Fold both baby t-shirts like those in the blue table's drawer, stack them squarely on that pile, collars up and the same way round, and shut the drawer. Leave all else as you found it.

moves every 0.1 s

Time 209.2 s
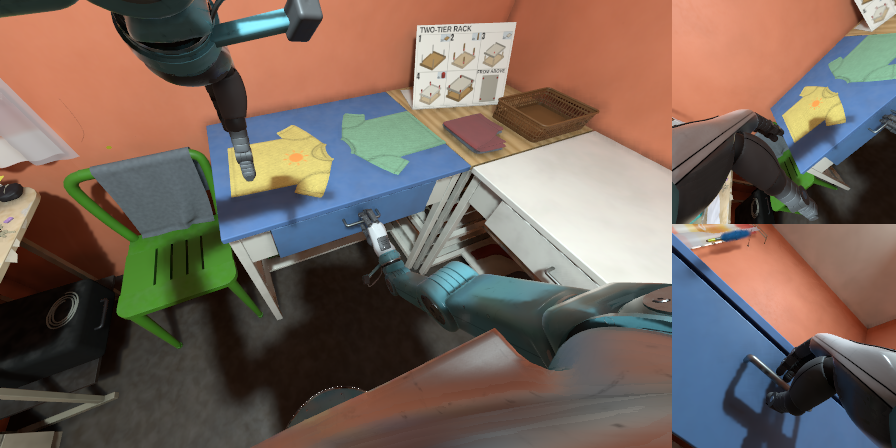C551 R522653375465534587488406532026t515526625i521567625m504567625e550601291 L469545321500600500537500407096t515512623i521394624m504394625e411503268 E478552

Rt500505500i500495500m500495500
Rt500505500i500495500m500495500
Rt500505500i500495500m500495500
Rt500505500i500495500m500495500
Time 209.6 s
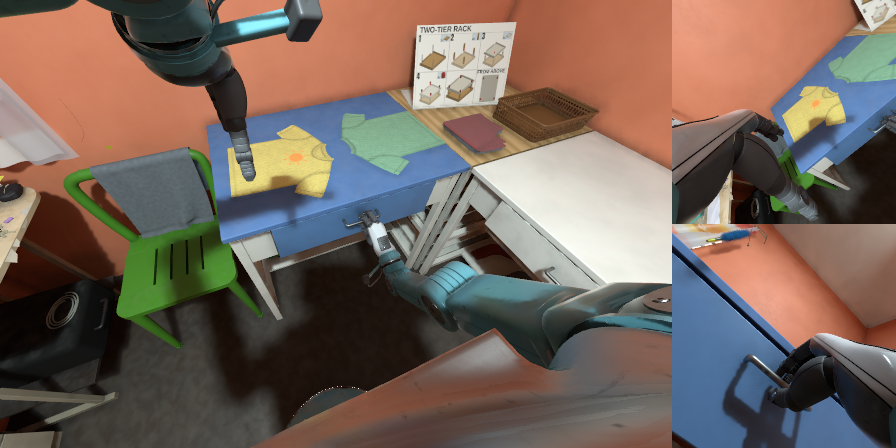C551 R522653375465534587488406532014t516532625i521561625m504561626e550601291 L469545321500600500537500407096t515512623i521394624m504394625e411503268 E478552

Rt499505500i500495500m500495500
Rt499505500i500495500m500494500
Rt500505500i500495500m500494500
Rt500505500i500494500m500494500
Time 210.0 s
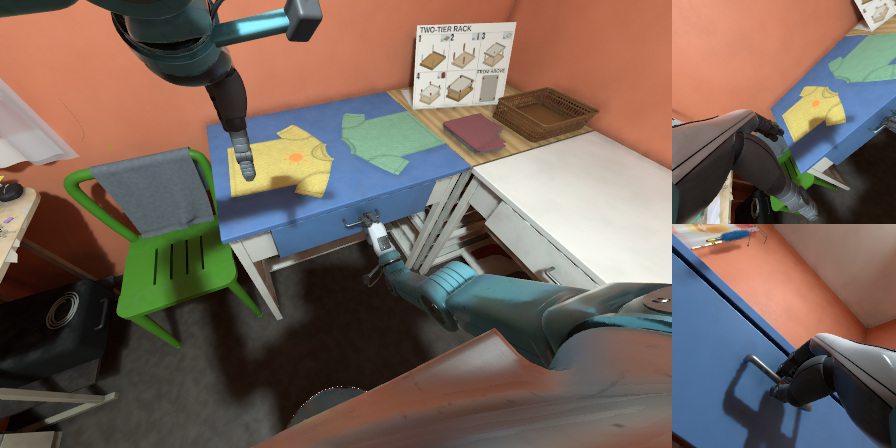C551 R522653375465534587488406532003t515537625i521556626m504555626e550601291 L469545321500600500537500407096t515512623i521394624m504394625e411503268 E478552

Rt500504499i500497499m500498499
Rt502516493i499490495m500495496
Rt503528487i498482491m500491494
Rt504533483i498479489m501489494
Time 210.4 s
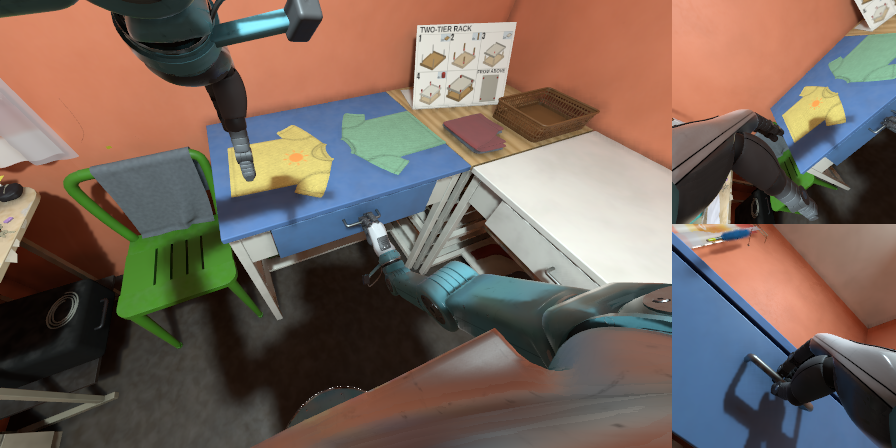C551 R522653375465534587488406532000t515540624i521553625m504552625e550601291 L469545321500600500537500407096t515512623i521394624m504394625e411503268 E478552

Rt504531484
Ri495484491
hold
Ri498483491
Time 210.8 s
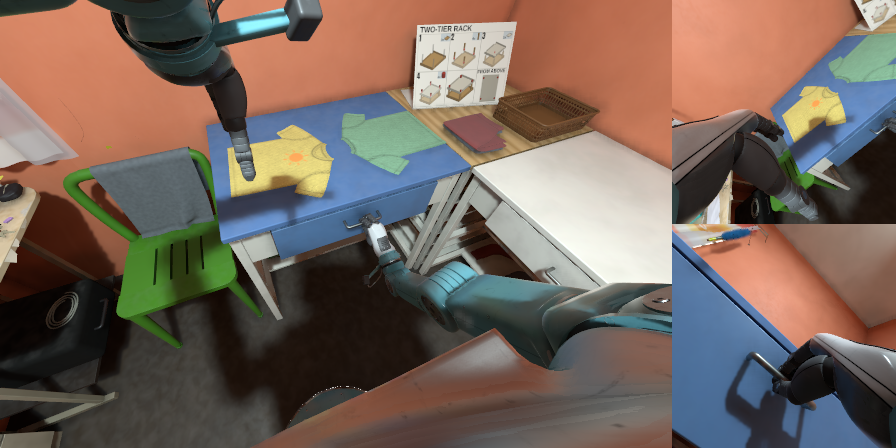C551 R522654375465535587487406532000t515543623i520550624m506548623e550601291 L469545321500600500537500407096t515512623i521394624m504394625e411503268 E478552

hold
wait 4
R503499497e495497505
R505500493e491494508
R504500494i499482491e493495507
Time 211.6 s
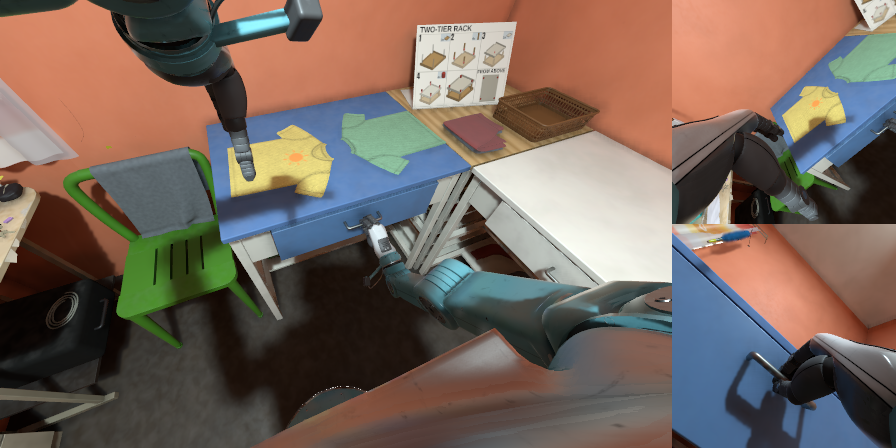C551 R523654374465534587487406532000t515544623i520550624m506548623e549600292 L469545321500600500537500407096t515512623i521394624m504394625e411503268 E478552

R502499497
hold
Rm499493496
hold
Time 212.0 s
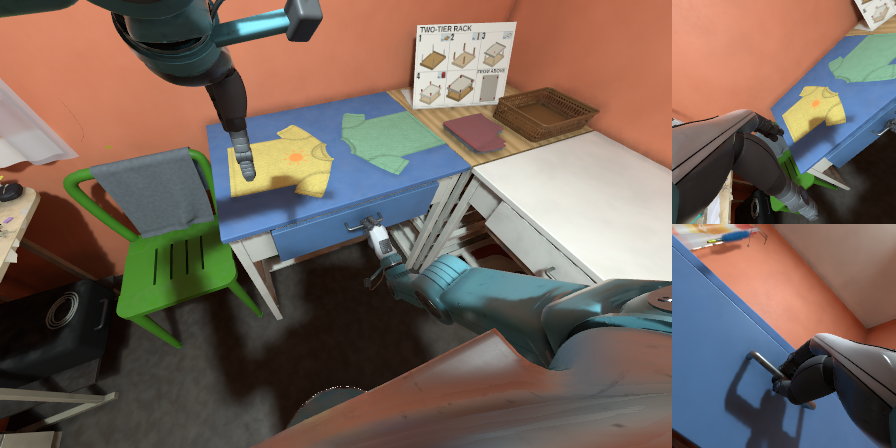C551 R523654373465534587488406532000t515544623i521550624m505547623e548599294 L469545321500600500537500407096t515512623i521394624m504394625e411503268 E478552

hold
R500499504t505529485i498481490
R499498505m502494497e521514479
R503498495501500500500
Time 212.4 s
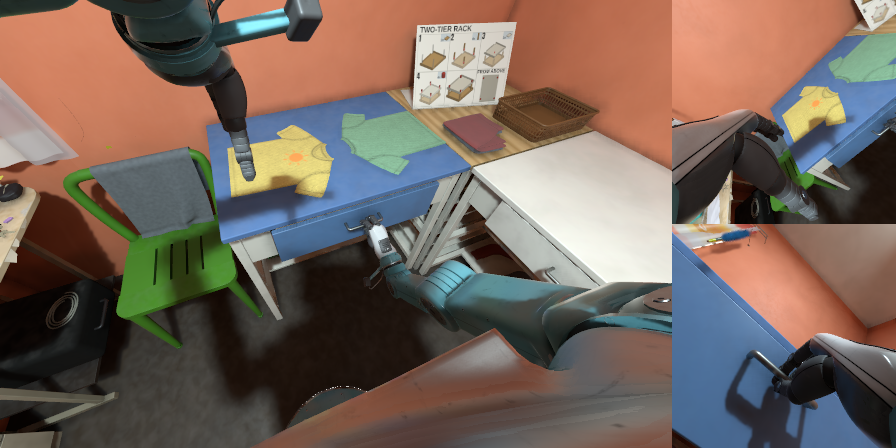C551 R523654374465534587488406532000t514545622i521550624m504546622e551601290 L469545321500600500537500407096t515512623i521394624m504394625e411503268 E478552

R508497483
R511498475
R511498472t505529484
R511498472
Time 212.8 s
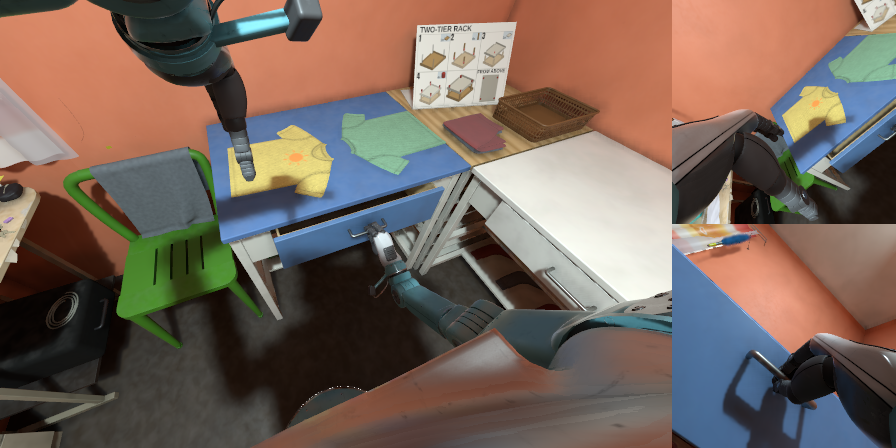C551 R526654366465534587487406532000t515544623i521550624m506546623e563608274 L469545321500600500537500407096t515512623i521394624m504394625e411503268 E478552

R511498473
R511498473
R511498473
R511498472
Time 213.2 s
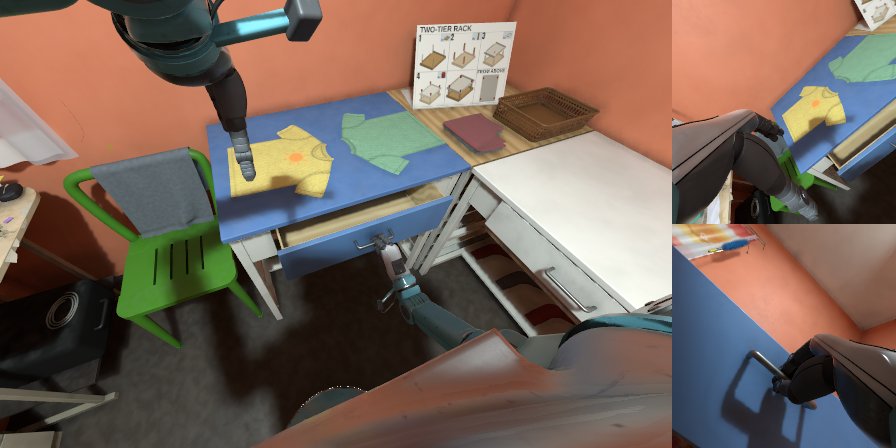C551 R530654356465534587487406532000t515544623i521550624m506546623e570609263 L469545321500600500537500407096t515512623i521394624m504394625e411503268 E478552

R511498472
R511498473
R511498473
R511498473
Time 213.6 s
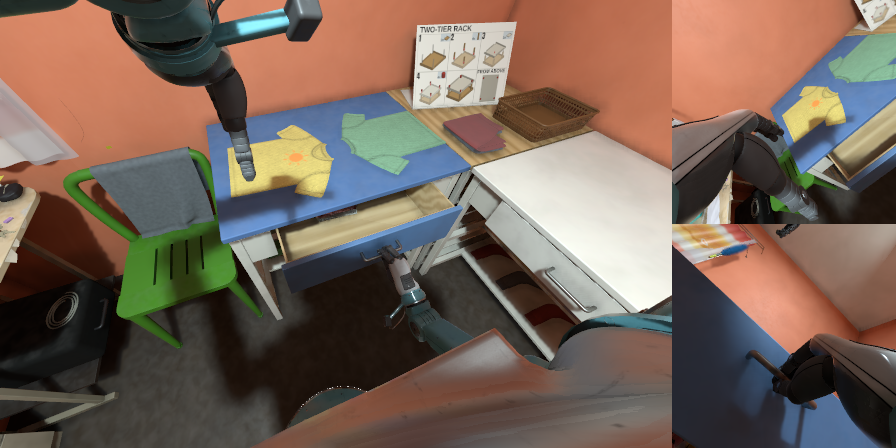C551 R534654346465534587487406532000t515544623i521550624m506546623e575609253 L469545321500600500537500407096t515512623i521394624m504394625e411503268 E478552

R511498473
R511499473
R511499473
R511499473
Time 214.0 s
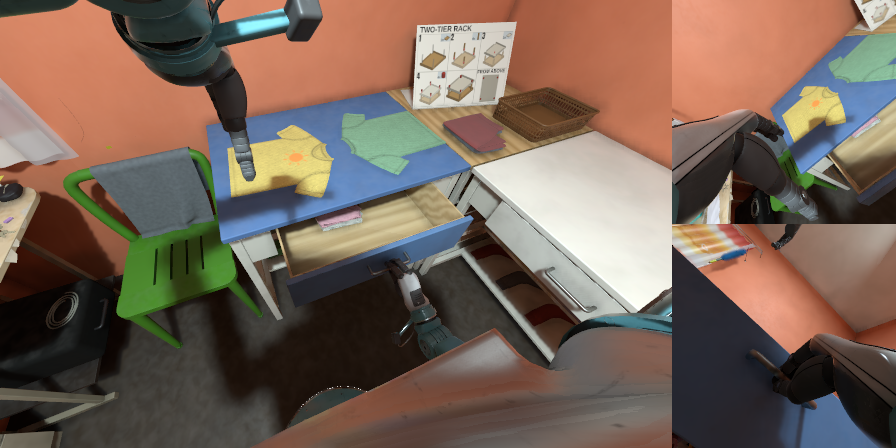C551 R539654335465534588488406531000t515544623i521550624m506546623e579607245 L469545321500600500537500407096t515512623i521394624m504394625e411503268 E478552

R511499473
R512499473
R511499474
R507499483
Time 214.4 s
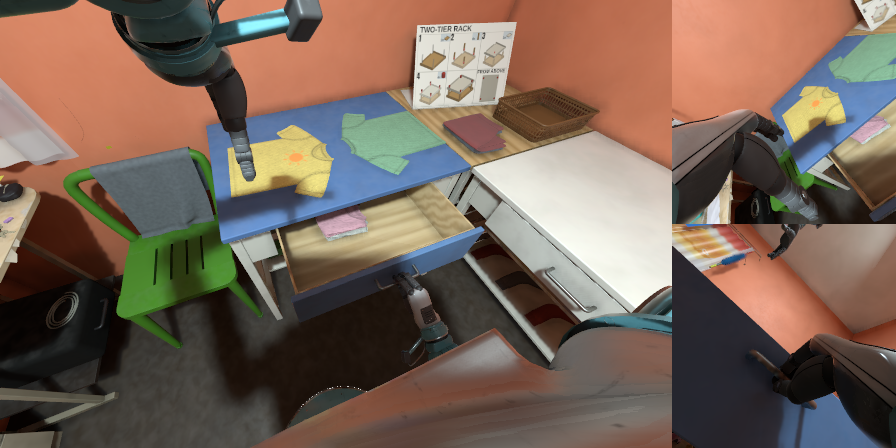C551 R543654323465534587488406531000t515544623i521550624m506546623e583605238 L469545321500600500537500407096t515512623i521394624m504394625e411503268 E478552

R503499493
hold
hold
hold
R503499493
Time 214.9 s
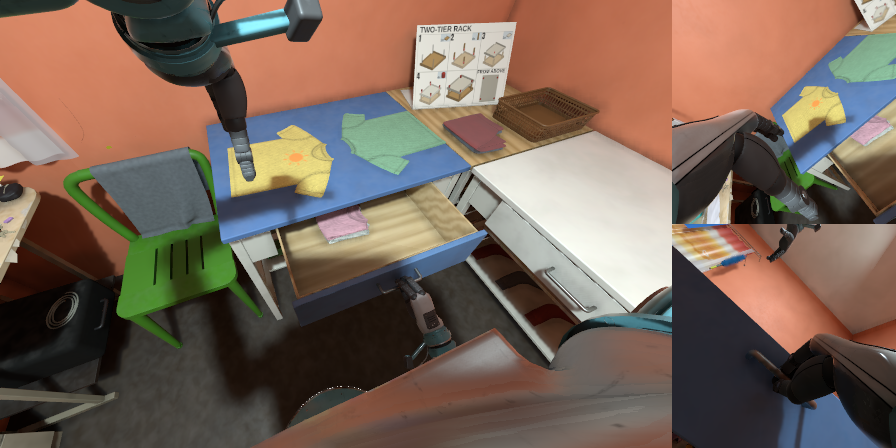C551 R544654321465533588488406531000t515544623i521550624m506546623e583604237 L469545321500600500537500407096t515512623i521394624m504394625e411503268 E478552

R506499487
R507499482
R507499482e508494491
R507499483
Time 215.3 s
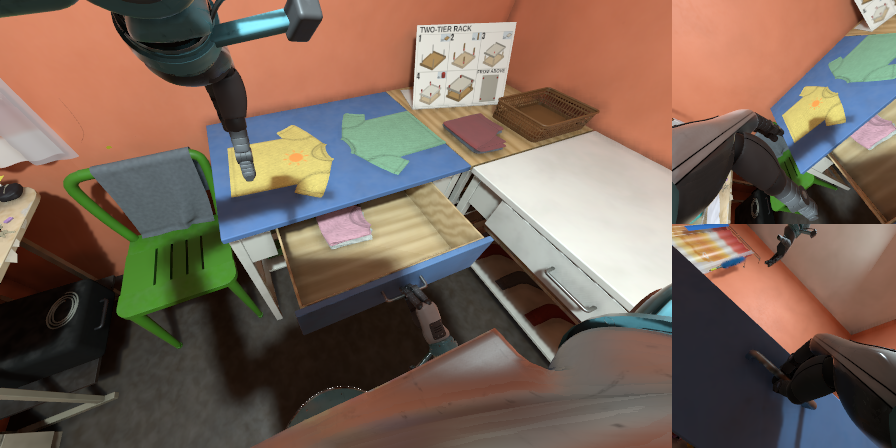C551 R546654315465533588488406531000t515544623i521550624m506546623e585603233 L469545321500600500537500407096t515512623i521394624m504394625e411503268 E478552

R507499483
R508499483
R508499482
R507499482
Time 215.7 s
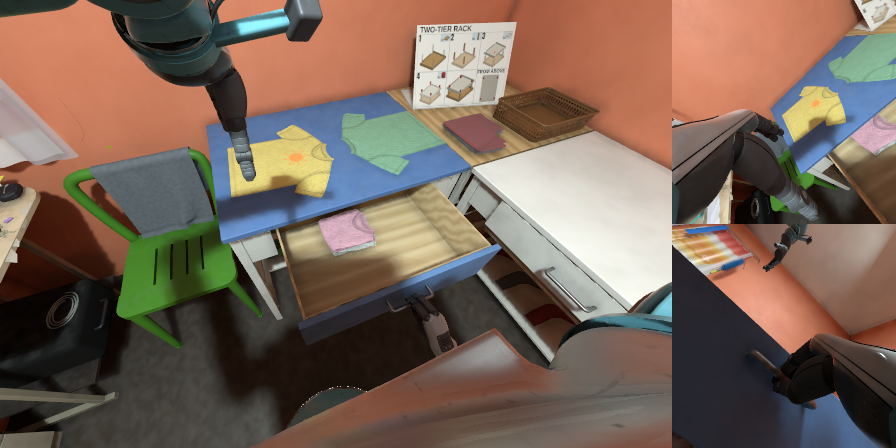C551 R549654308465533588488406531000t515544623i521550624m506546623e587601230 L469545321500600500537500407096t515512623i521394624m504394625e411503268 E478552

R507499483
R507499483
R508499483
R508500480
